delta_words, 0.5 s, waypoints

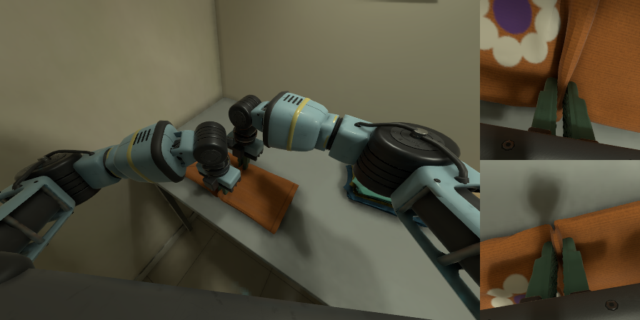R 12 437 361, -2 100 -2, 84 1 -55, 8. L -52 437 262, 5 100 7, 84 0 -54, 8. Base. Head 6 49. Camera 1254, 0 75 66, 100 0 0

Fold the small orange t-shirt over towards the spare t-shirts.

R down 4 away 1 close 1 L left 1 down 4 away 1 tipaway 0 close 1 B500500500
